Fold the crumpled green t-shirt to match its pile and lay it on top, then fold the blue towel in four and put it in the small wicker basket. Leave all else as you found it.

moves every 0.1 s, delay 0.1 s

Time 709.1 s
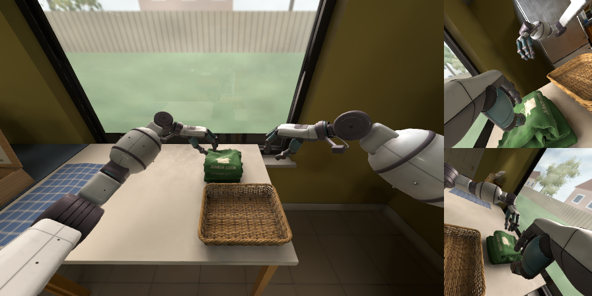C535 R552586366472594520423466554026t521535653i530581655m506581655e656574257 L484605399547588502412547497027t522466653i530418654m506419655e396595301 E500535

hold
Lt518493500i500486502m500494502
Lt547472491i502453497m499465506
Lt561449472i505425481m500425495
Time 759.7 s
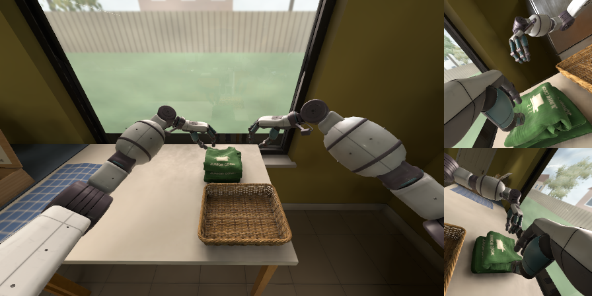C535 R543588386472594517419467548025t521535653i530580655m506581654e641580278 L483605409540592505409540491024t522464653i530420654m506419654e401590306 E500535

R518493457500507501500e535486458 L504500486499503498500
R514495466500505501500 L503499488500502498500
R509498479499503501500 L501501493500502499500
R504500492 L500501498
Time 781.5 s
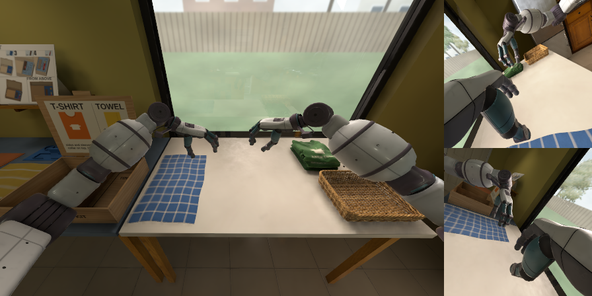C535 R540592390474595516419469550036t521530653i530586655m506586654e635581284 L477601384522597505404523485084t521493654i529390655m506387655e379589293 E500535

R476512529499498498500 L494508462498504502500t500490500i500510500m500511500e481504481
R475512527499498498500 L494509465499504502500t500491500i500510500m500511500
R473511525500497498500 L496509467499503503500t500491500i500511500m500511500
R472512523500498498500 L497508469499502503500t500492500i500511500m499511500
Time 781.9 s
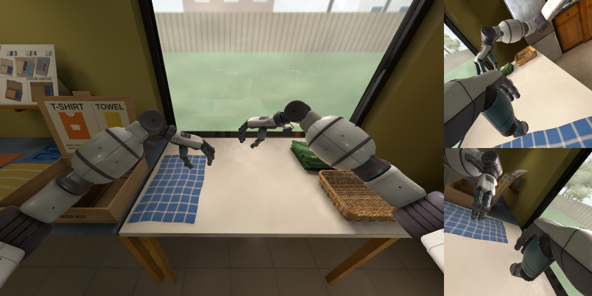C535 R531596401475596513416472547036t521530653i530586655m506586654e625582293 L475604369519598503402519489062t521482653i529402655m506399655e372590286 E500535

R469513522500498497500e469497524 L497509470498502503500t500491500i500506500m499511500
R464514521500498497500e467496524 L497510470499502503500t500497500i500505500m500505500
R460513521499498497500 L496511471499502503500t500497500m500505500
R458514520499498497500 L497511472499502503500t500500499m500501500
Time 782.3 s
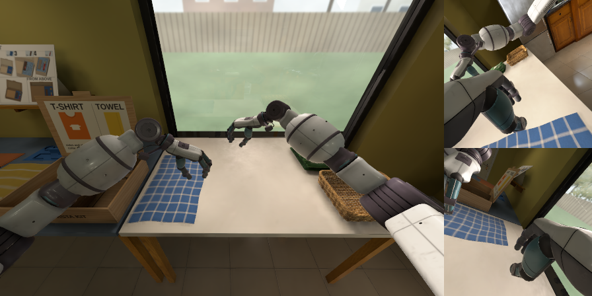C535 R517602411478597511414475544036t521530653i530586655m506586654e611582304 L473608356514599502401514492041t521473654i529412655m506412655e366591280 E500535

R457514519500498497500 L497511473499502503500t500495499i500505499m500503499
R457515518500498497500 L498511474499502502500t500499500i501501500m500501500
R459515517500499497500 L498511477499501503500t500499500i500501500m500501500
R460515515499499497500 L498512479500501503500t500500501i500498500e491498490
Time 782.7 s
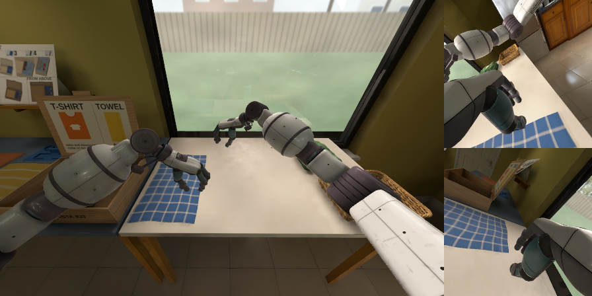C535 R499608419482598508411480541036t521530653i530586655m506586654e592580314 L472613344510600501401510495035t521471653i529416654m506414654e361592273 E500535

R464517513499498497500e461492513 L499512481500502503500t500499500e492498491
R469516512500498497500 L499512484499502503500
R475515510500498497500 L499512487499501502500
R480517507499498497500 L500513489500501502500
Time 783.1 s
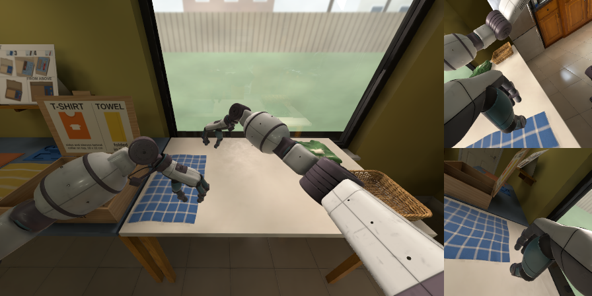C535 R484615425486599506409485539036t521530653i530586655m506586654e574577320 L471618336505600501400505497036t521470653i530414654m506414655e359591270 E500535

R484516506499499497500 L500513492500501502500
R486516506499499497500 L500513493
R488518505500499496500 L500513494500500501500
R489518504500499496500 L499513495500500502500
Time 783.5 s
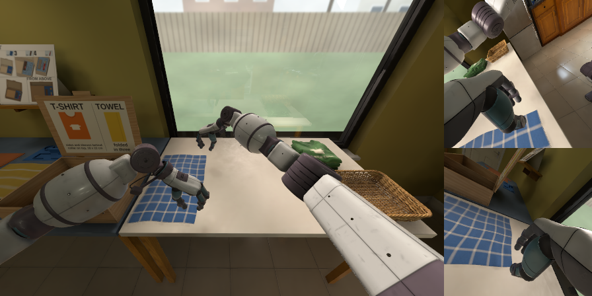C535 R476622428490599503408490537036t521530653i530586655m506586654e561575322 L471624332502600500400502498036t521470653i530414654m506414655e358593267 E500535

R493514502499499497500 L500511497
R496509501499499498500 L500508499
R499505501
hold
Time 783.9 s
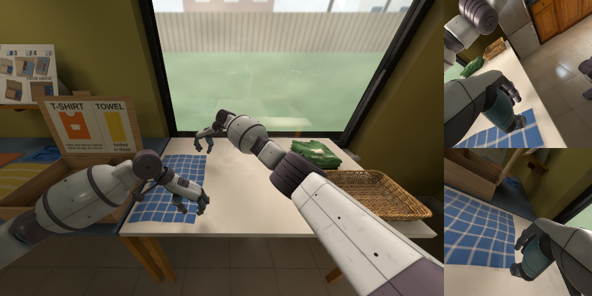C535 R473628429495600502407494535036t521530653i530586655m506586654e553574323 L471628330500600500400500498036t521470653i530414654m506414655e358594266 E500535

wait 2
L500500500
hold
L501501500
R499500500
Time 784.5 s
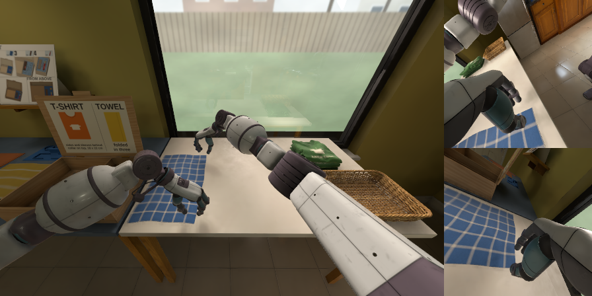C535 R473629429495600502407495535036t521530653i530586655m506586654e553574323 L471629330500600500400500498036t521470653i530414654m506414655e358594266 E500535

L501501500
hold
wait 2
R500503500 L500503500
R500507499500499499500 L499506500
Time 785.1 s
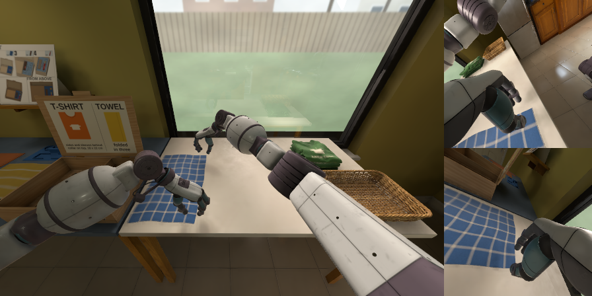C535 R473629429495600502407495535036t521530653i530586655m506586654e552574323 L471629330500600500400500498036t521470653i530414654m506414655e358594266 E500535

R500511498 L499509500500500499500
R500512497500499499500 L499511500500500498500
R500514496499498499500 L500513500500500498500
R500513497499498499500 L500512500500500498500
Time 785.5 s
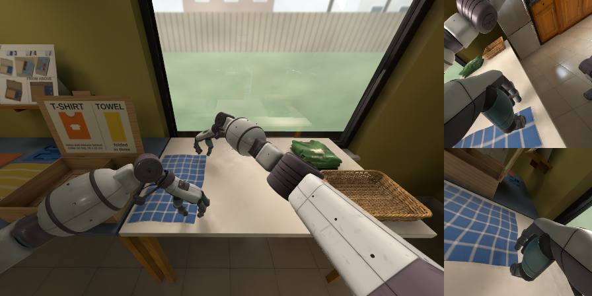C535 R473633428496600502406496534036t521530653i530586655m506586654e552575322 L471632330502600500400502498036t521470653i530414654m506414655e358596264 E500535

R500511498500499499500 L500510500
R500508498 L499507500500500499500
L500503500
R500501500
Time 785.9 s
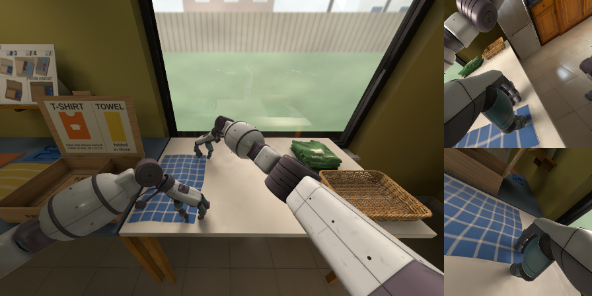C535 R473637427497600501405497532036t521530653i530586655m506586654e550577322 L471636331504600500400504498035t521470653i530414654m506414655e357597263 E500535

hold
hold
Rt500505500i500496500m500497500 Lt500498500i500503500m500504500
Rt500506500i500495500m500495500 Lt500496500i500505500m500505500
Rt500506500i500495500 Lm500505500
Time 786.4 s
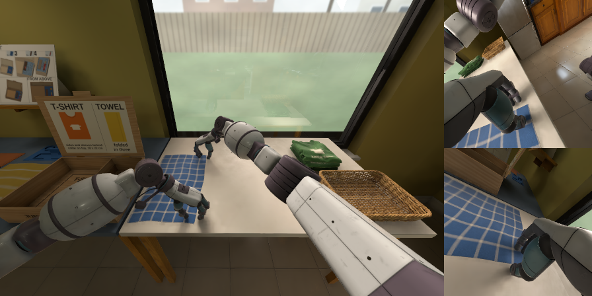C535 R473637427497600501405497532033t521531653i530584655m506585654e550577322 L471636331503600500400503498034t521470653i530415655m506416655e358597263 E500535

Rt500505500i500495500m500495500 Lt500496500i500505500m500505500
Rt500505500i500495500m500495500 Lt500495500i500505500m500505500
Rt500505500i500495500m500495500 Li500505500m500505500
Rt500505500i500494500m500495500 Lt500495500i500505500m500505500
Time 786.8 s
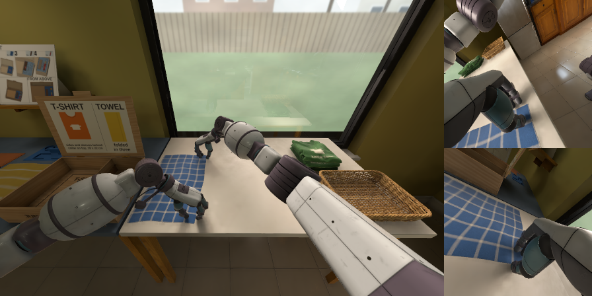C535 R473637427497600501405497532022t521537654i530579655m506579654e550577322 L471636331503600500400503498026t521468653i529421655m506422655e358597263 E500535

Rt500505500i500494500m500495500 Lt500494500i500505500m500505500
Rt500505500i500494500m500495500 Lt500494500i500505500m500505500
Rt500506500i500494500m500495500 Lt500493500i500505500m500505500
Rt500506500i500494500m500495500 Lt500493500i500505500m500505500
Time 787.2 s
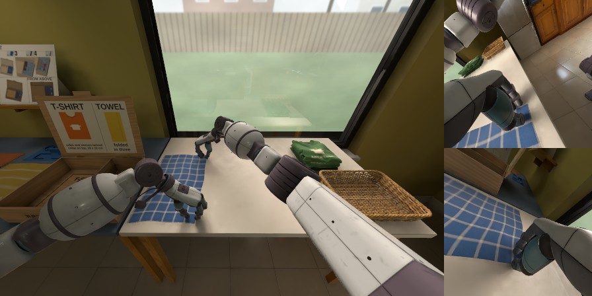C535 R473637427497600501405497532010t521542654i530572655m506573655e550577322 L471636331503600500400503498017t521465654i529427655m506428655e358597263 E500535

Rt500506500i500494500m500495500 Lt500492499i500505500m500506500
Rt500506500i500495500m500495500 Lt500492499i500506500m500506500
Rt500506500i500494499m500495500 Lt500492499i500506500m500506500
Rt500507499i500495499m500495500 Li500506500m500505500
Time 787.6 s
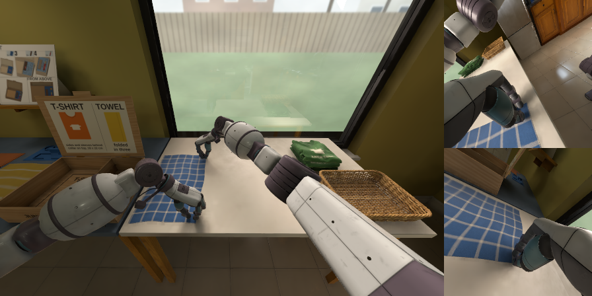C535 R473637427497600501405497532000t521549654i530565656m506566655e550577322 L471636331503600500400503498003t521458654i529434655m506435655e358597263 E500535

Rt500505499i500497499m500499500 Lt500494500i500505499
Rt501510497i499492498m500498499 Lt500494500
Rt502519493i499486495m501495497 Lt500493499
Rt503528489i499481492m501492496 Lt500492499
